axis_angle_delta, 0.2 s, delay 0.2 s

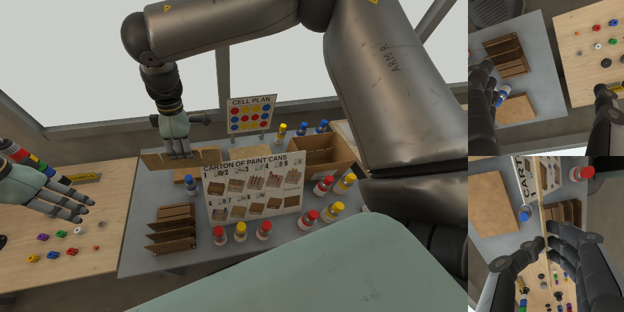R 493 7 387, -10 3 -99, -96 26 10, 0, tips 0 -9 145, 23 7 147, 0 8 147, -23 8 147. L 440 341 374, -1 0 -100, 50 86 -1, 126, tips 0 76 145, 23 -74 147, 0 -74 147, -23 -74 147. Base. Camera 126 -23 804, 57 -21 -79, -34 -94 0

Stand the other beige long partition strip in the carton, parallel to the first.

right position: 3.5 -11.4 -0.7; rotation: -0.03 0.06 -1.00 3.2; thumb: 0.0 0.7 -0.3; index: 0.0 -0.4 -0.2; middle: 0.0 -0.4 -0.2; ring: 0.0 -0.3 -0.1
left position: 0.0 0.0 0.0; rotation: 0.98 -0.15 0.08 0.1
base: 0.0 0.0 0.0
